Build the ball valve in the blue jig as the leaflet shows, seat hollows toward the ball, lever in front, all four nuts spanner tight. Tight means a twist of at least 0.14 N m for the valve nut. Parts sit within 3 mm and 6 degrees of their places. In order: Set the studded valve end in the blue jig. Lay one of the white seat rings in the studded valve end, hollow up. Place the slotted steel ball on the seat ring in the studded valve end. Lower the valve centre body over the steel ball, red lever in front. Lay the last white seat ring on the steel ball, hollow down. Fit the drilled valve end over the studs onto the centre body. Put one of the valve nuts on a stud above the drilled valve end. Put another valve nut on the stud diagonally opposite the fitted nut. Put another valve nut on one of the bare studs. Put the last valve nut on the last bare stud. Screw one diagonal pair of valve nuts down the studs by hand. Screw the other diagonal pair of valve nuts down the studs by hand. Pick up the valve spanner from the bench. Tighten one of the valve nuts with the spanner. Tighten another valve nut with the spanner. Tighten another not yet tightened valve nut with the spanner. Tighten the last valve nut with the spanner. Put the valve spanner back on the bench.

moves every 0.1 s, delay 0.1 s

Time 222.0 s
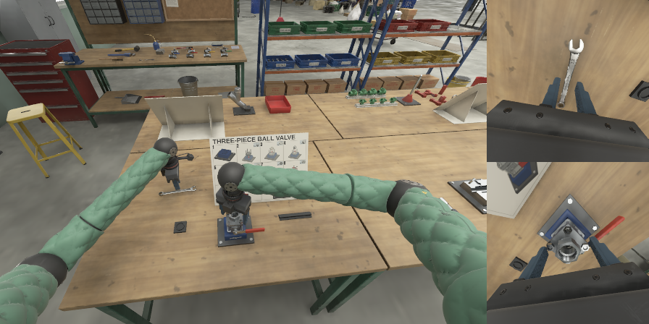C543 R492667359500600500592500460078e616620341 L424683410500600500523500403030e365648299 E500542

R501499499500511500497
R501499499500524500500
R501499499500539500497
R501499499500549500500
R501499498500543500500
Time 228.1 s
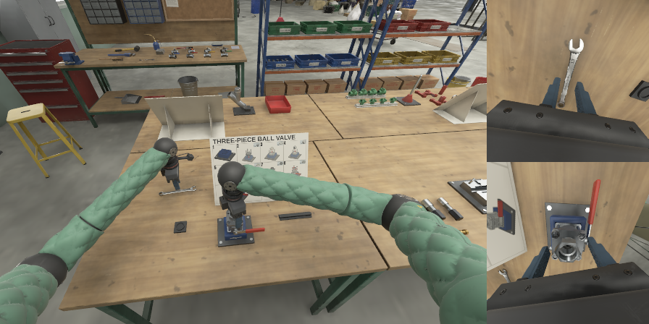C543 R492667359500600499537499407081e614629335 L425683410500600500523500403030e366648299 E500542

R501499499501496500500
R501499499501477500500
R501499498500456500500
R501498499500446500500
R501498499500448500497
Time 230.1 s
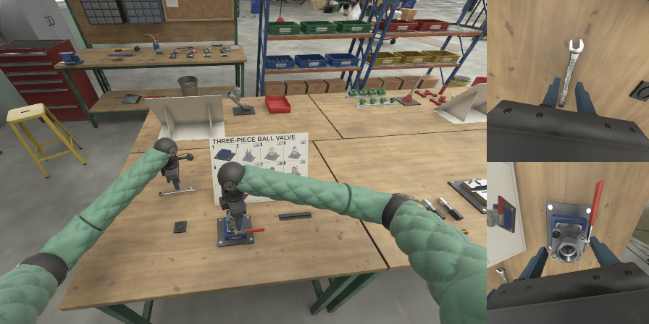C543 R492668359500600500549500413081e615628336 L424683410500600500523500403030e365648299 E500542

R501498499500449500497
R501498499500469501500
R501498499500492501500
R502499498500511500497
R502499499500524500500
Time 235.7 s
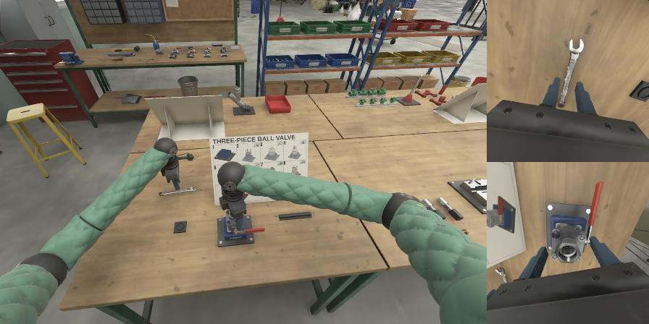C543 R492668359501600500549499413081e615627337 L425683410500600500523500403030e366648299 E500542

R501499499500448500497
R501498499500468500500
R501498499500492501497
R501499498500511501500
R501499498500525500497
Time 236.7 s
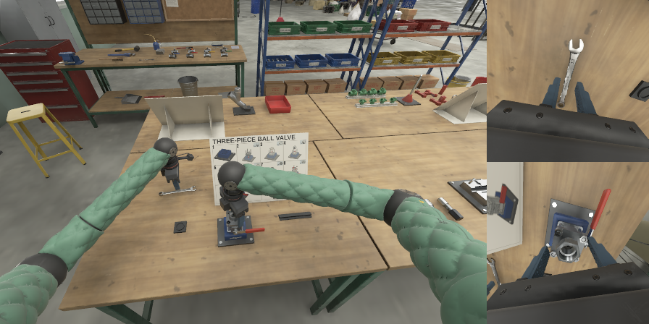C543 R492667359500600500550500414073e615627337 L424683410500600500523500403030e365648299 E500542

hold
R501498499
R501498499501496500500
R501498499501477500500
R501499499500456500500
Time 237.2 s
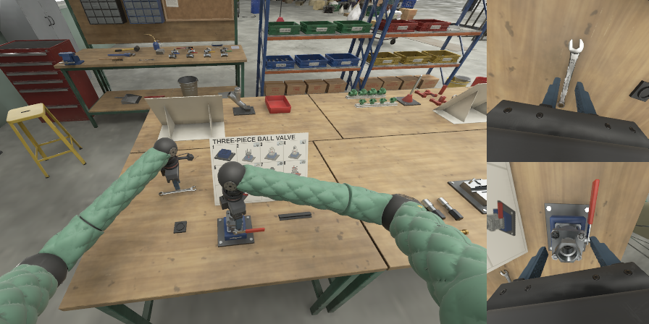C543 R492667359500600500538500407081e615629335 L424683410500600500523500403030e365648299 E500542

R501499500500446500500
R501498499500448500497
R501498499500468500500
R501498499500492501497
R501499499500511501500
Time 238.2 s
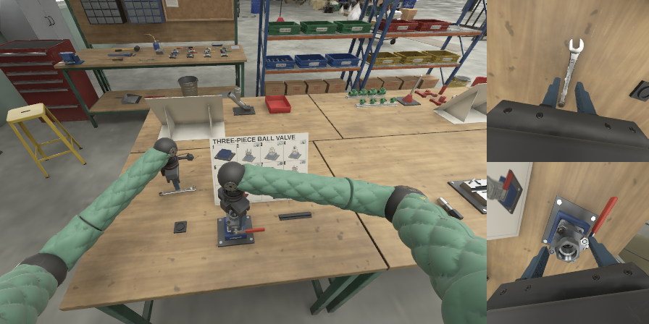C543 R492667359500600500562500421076e615625338 L425683410500600500523500403030e366648299 E500542

R501500499500516500508
hold
hold
R500498498500496500500
R501498498500477500500
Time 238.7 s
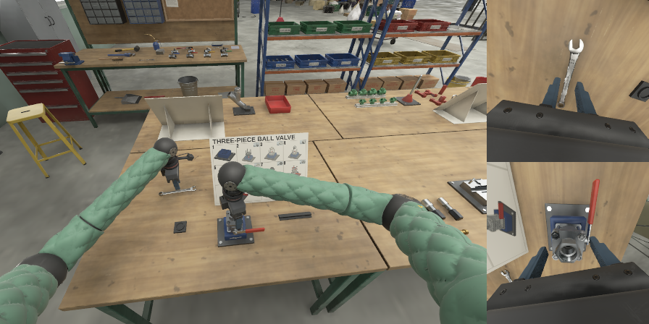C543 R492667359500600500536500407081e615629335 L424683410500600500523500403030e365648299 E500542

R501499499500456500500
R501499500500446500500
R501498499500448500497
R501498499500469500500
R501498499500492501500
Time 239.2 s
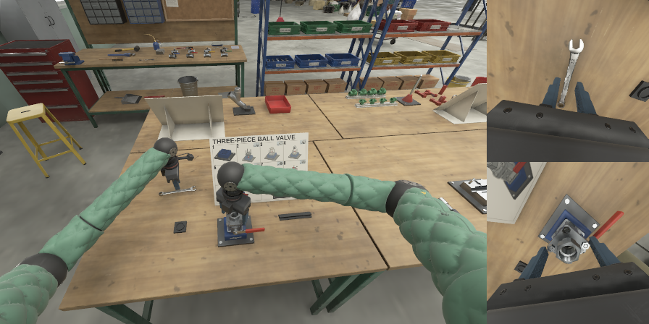C543 R492668359501600500589499455081e616619341 L424683410500600500523500403030e365648299 E500542

R501499498500511501497
R502499499500524500500
R501499499500533500497
R501499499500537500500
R501499498500526500500
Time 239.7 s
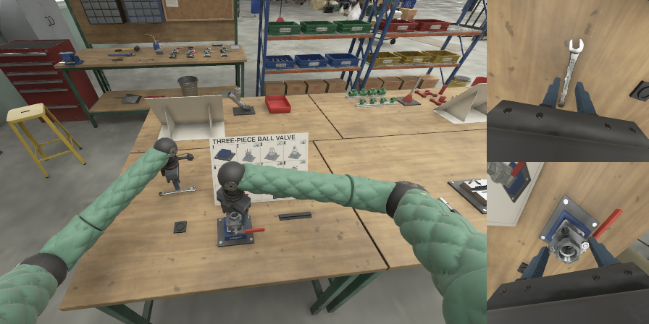C543 R492667359500600500578500438077e616621339 L424683410500600500523500403030e365648299 E500542

R501499499500510500500
R501499499500502500508
hold
hold
hold
hold
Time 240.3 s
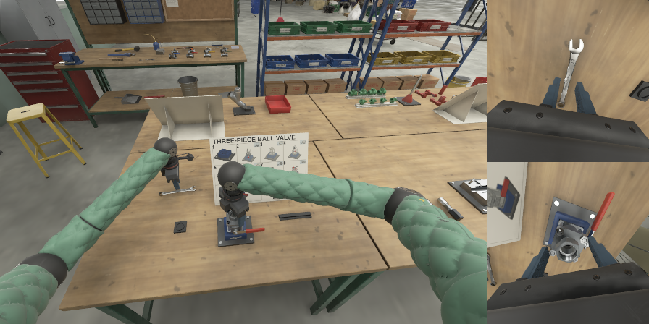C543 R492667359500600500562500422075e616625338 L425683410500600500523500403030e366648299 E500542

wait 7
R501499499500511500500
R501499499500521500500
R501499499500520500508
R501499498500515500510
R500499499500509500508
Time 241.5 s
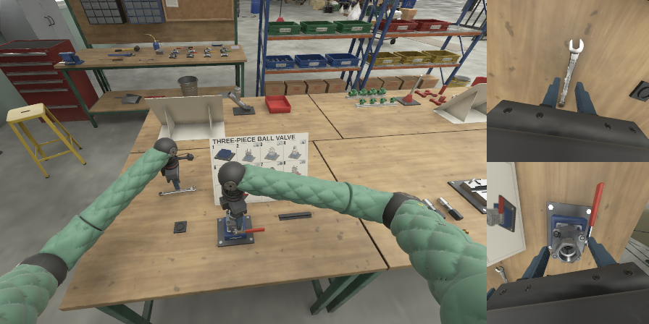C543 R492667359500600500541500409074e615628336 L424683410500600500523500403030e365648299 E500542

hold
R501499499
R501499498501496500500
R501498498501477500500
R501498499500456500500
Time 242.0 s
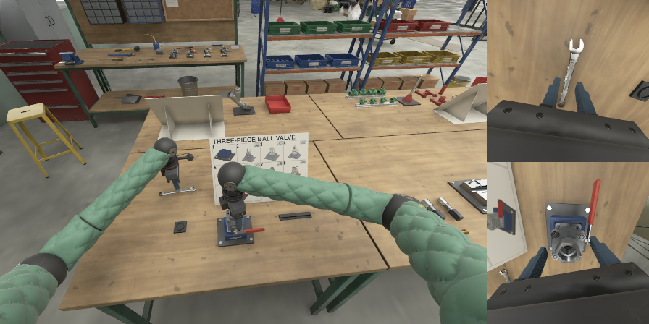C543 R492668359500600500542500409082e615629335 L424683410500600500523500403030e365648299 E500542

R501498500500445500500
R501499499500448500497
R501498499500469500500
R501498499500493501500
R501499499500512501497
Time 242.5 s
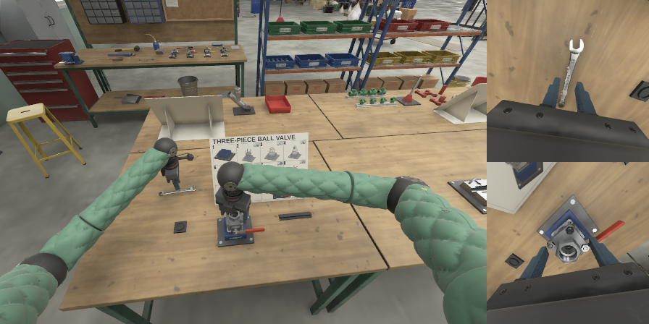C543 R492667359500600500593500463079e616617342 L425683410500600500523500403030e366648299 E500542

R502499499500520500500
R501499498500516500497
hold
R501499499
hold
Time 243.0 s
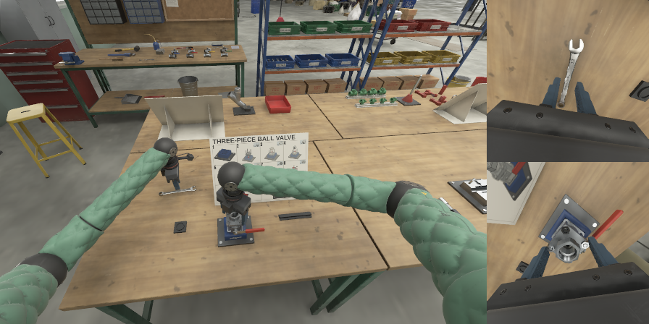C543 R492667359500600500584500445076e616620340 L424683410500600500523500403030e365648299 E500542

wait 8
R501499499500518500500
R501499499500533500500
R501499499500526500508
R501499499500511500500
hold
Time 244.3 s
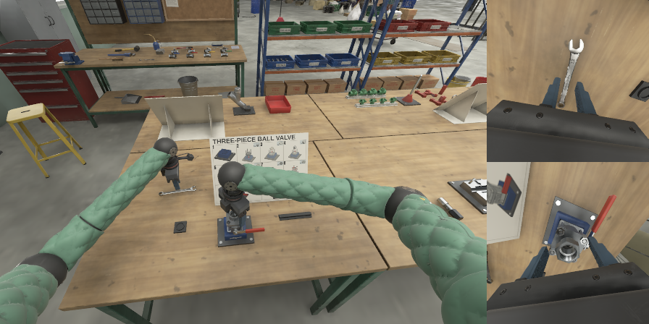C543 R492667359500600500564500423077e616624338 L425683410500600500523500403030e366648299 E500542

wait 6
R501499499500500500508
hold
hold
hold
hold
R501499499500511500500
R501499499500521500500
R501499499500520500500
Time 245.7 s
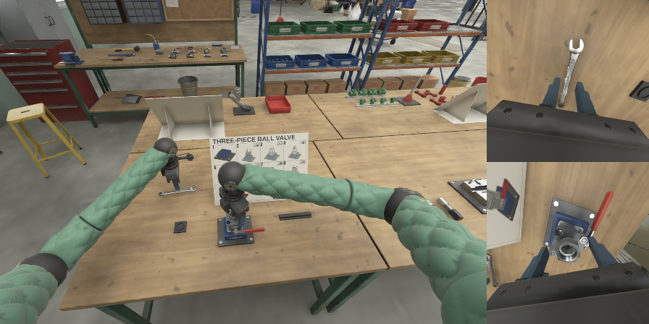C543 R492667359500600500557500418076e615625337 L424683410500600500523500403030e365648299 E500542

R501499499500516499510
R500499499500509500507
hold
hold
R501498499501496500500
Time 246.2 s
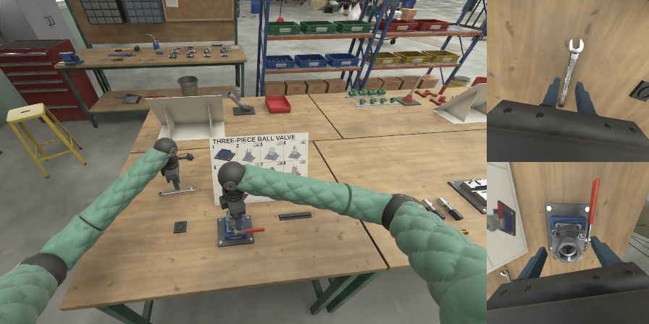C543 R492667359500600500536500407081e615629335 L424683410500600500523500403030e366648299 E500542

R501498499501477500500
R501499499500456500500
R501499499500446500500
R501498499500448500497
R501498499500469500500
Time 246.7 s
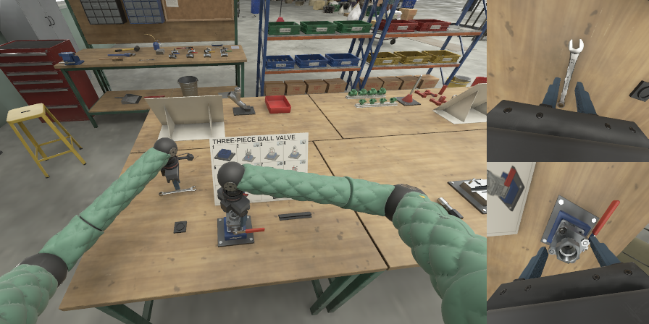C543 R492668359500600500580500439081e616621340 L424683410500600500523500403030e365648299 E500542

R501499499500493500500
R502499498500511500497
R502498498500521500500
R501499498500516501500
hold
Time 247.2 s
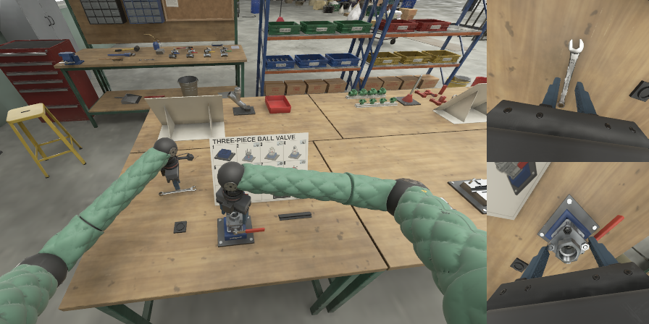C543 R492667359501600500587500450077e616619341 L425683410500600500523500403030e365648299 E500542

hold
hold
hold
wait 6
R501499499500518499500
R501499499500533499500
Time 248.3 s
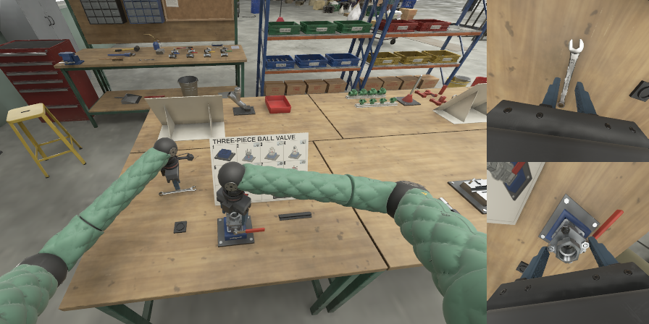C543 R492667359500600500584500445077e617620340 L425683410500600500523500403030e366648299 E500542

R501499499500525500500
R501499499500510501500
hold
hold
R501499499500500500497
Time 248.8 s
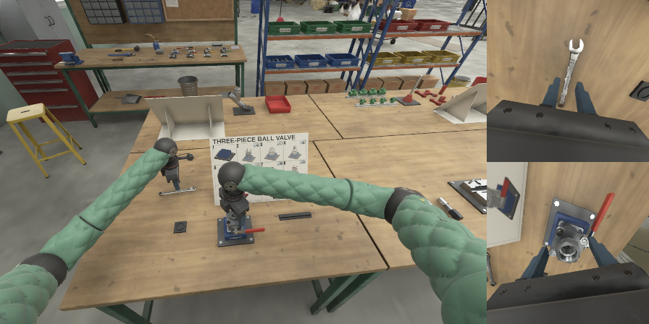C543 R492667359500600500562500422076e616624338 L424683410500600500523500403030e366648299 E500542

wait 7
R501499499500511500500
R501499499500521500500
R501499499500521500500
R500499498500516500507
R500498499501508500500
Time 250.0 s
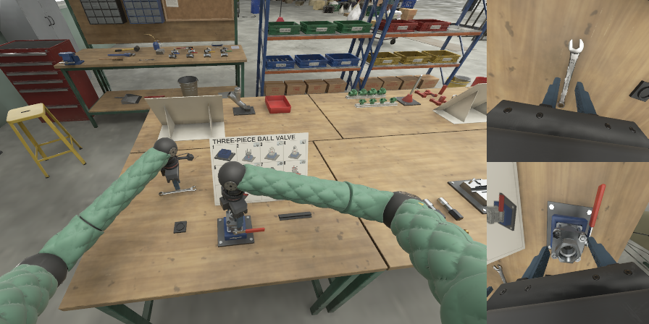C543 R492667359500600500543500410073e615628336 L424683410500600500523500403030e365648299 E500542

R501498499
hold
R501499499500497500500
R501499499500477500500
R501499499500456500500
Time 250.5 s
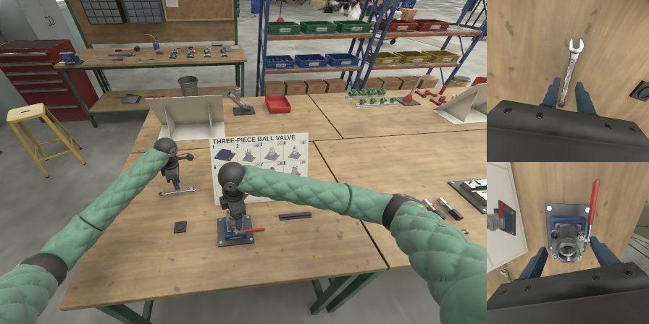C543 R492667359500600500538500408081e615628336 L424683410500600500523500403030e365648299 E500542

R501498499500447500500
R501498499500449500497
R501498499500469500500
R501498499500491500500
R501499499500511500497
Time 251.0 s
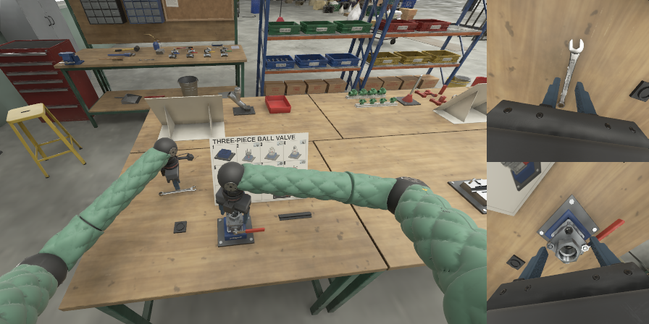C543 R492667359500600500593500462080e616617342 L424683410500600500523500403030e365648299 E500542

R501499499500521500500
R501499498500516500497
R501499499
hold
hold
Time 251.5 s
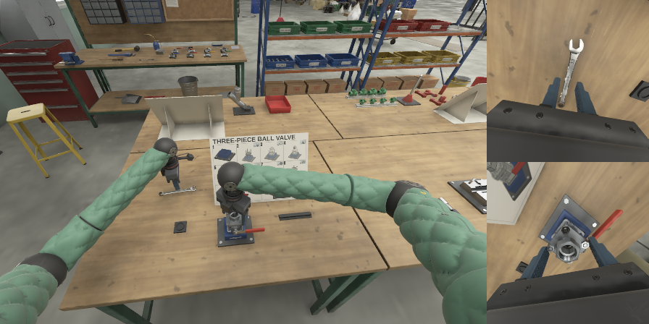C543 R492667359500600500584500445077e616620340 L424683410500600500523500403030e365648299 E500542

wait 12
R501499499500501500505
hold
hold
hold
R501497499 L501499499
